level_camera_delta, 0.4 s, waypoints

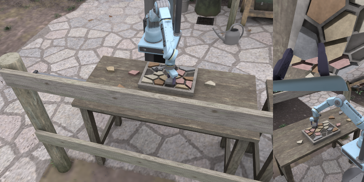R 162 1095 1270, 0 100 0, -38 0 92, 56. Base. Camera 1184, -4 69 72, 100 6 0

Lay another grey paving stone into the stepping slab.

R498500499500501500491 B500500500
